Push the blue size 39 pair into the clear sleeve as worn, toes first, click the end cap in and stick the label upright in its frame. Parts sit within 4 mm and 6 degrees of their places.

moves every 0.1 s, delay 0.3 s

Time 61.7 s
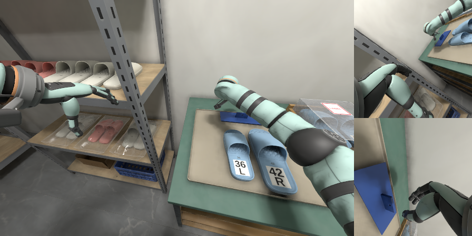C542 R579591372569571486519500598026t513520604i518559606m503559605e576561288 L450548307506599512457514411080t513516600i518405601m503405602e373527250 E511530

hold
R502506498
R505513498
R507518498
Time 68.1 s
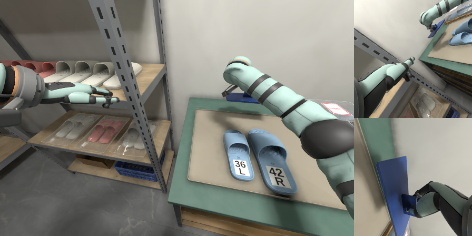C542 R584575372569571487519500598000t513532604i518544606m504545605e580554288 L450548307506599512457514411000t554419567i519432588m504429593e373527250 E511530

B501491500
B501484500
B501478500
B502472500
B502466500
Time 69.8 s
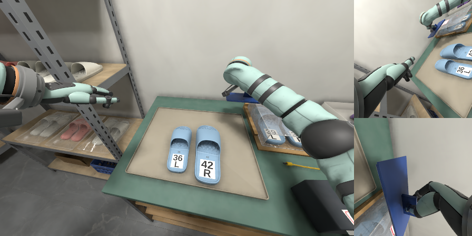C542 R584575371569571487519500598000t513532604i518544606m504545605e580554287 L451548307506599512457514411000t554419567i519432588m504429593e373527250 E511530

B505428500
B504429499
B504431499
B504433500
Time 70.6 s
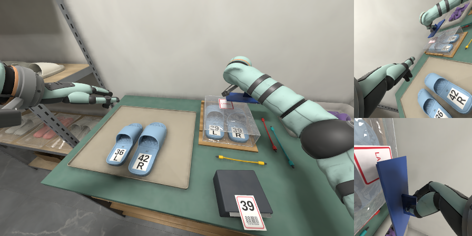C542 R584575372569571487519500598000t513532604i518544606m504545605e579554288 L450548307506599512457514411000t554419567i519432588m504429593e372527250 E511530

B503450500
B503455500
B502460500
B502466499
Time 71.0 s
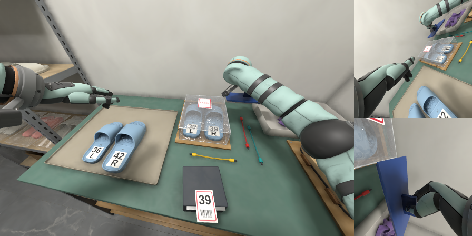C542 R584575372569572487519500598000t513532604i518544606m504545605e579554288 L450548307506599512457514411000t554419567i519432588m504429593e372527250 E511530

B502472499
B501477500
B501483500
B501490500
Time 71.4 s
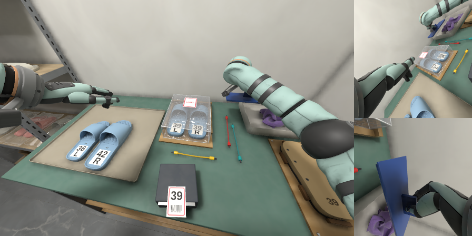C542 R584575372569572487519500598000t513532604i518544606m504545605e579554288 L450548307506599512457514411000t554419567i519432588m504429593e372527250 E511530

hold
hold
hold
hold
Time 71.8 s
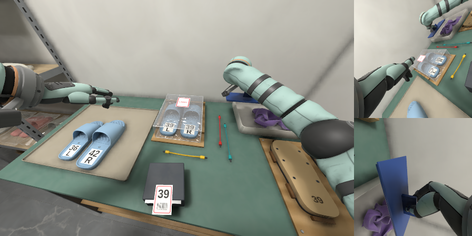C542 R583575372568572487519500598000t513532604i518544606m504545605e579554288 L450548307506599512457514411000t554419567i519432588m504429593e372527250 E511530

hold
hold
R498497493499494496500 L510500512
R492495487497487491500 L517503526501499500500
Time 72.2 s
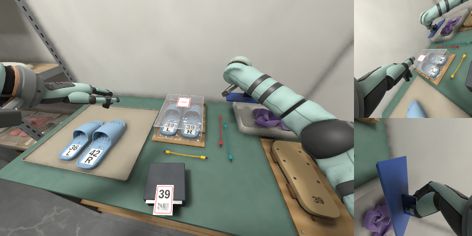C542 R584575372569571487519500598000t513532604i518544606m504545605e580554288 L450548307506599512457514411000t554419567i519432588m504429593e373527250 E511530

R491495485496483489500 L523505534501498500500
R490495484495481488500 L527505539501497500500
R489496482494479486500 L529507543502497499500
R488497481494478485500 L530509545502497499500
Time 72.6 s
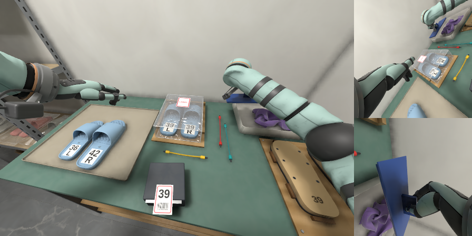C542 R582574369574566492510501600000t513532604i518544606m504545605e584556286 L454549313506599513457514411000t554419567i519432588m504429593e375525256 E511530

R488498482494478484500 L531510546502497499500e531496544
R487499482493478484500 L531511546503497499500
R486499482493478484500 L530513546
R484500482493478484500e515493491 L530515546502498500500
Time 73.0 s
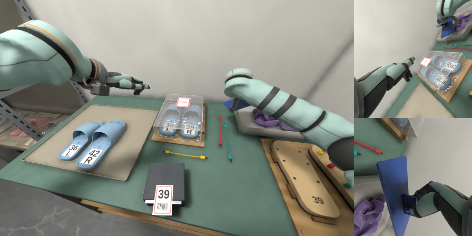C542 R577572363586550513479509597000t513532604i518544606m504545605e594558281 L466553332506599513461514409000t554419567i519432588m504429593e385521276 E511530

R481498481492478484500 L530517545502497499500
R479496479492477484500 L529518545503497499500
R475492476493477484500 L528520544503497500500
R472489473494478484500 L528521543503497500500e541517525
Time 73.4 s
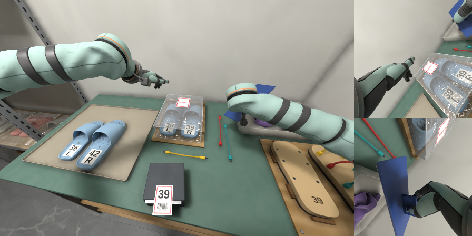C542 R571572357587531539453527584000t513532604i518544606m504545605e602556277 L479559353506599515464516408000t554419567i519432588m504429593e400522293 E511530

R469487470494478484500 L528522543e544517522
R466484469494477484500 L527524543502498499500
R464482467495477484500 L526524541502497499500
R462482466496478485500 L525523539503497499500
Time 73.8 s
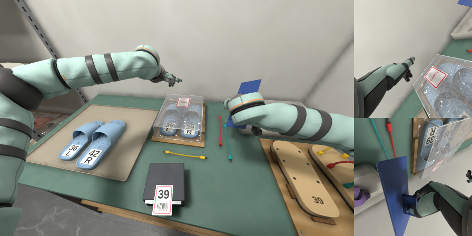C542 R560569348575516565437549561000t513532604i518544606m504545605e606552274 L492568372505598517469517407000t554419567i519432588m504429593e417528305 E511530

R460484467496478484500 L521519533
R459487468497478484500 L516515526502499500500
R459491471499477484500 L511510518502499500500
R460496474500477483500 L507507511
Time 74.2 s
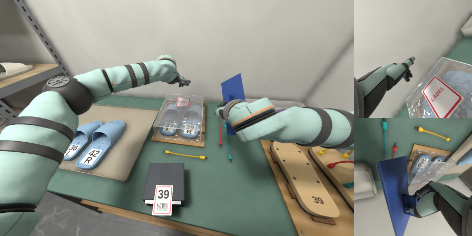C542 R543562334551506586435568534000t513532604i518544606m504545605e605544274 L503579391505598518472519406000t554419567i519432588m504429593e438537312 E511530

R462504478500477483500
R464512484501477483500 L500499500
R467521490502478483500
R470529495502478484500
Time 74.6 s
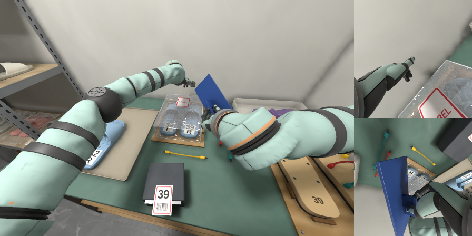C542 R525558323520499598446584512000t513532604i518544606m504545605e598538278 L509585400505598519473520406000t554419567i519432588m504429593e452544312 E511530

R474537500503478484500
R478541505503479485500t505535479i497472483
R482543508503481486500
R484543510504482488500
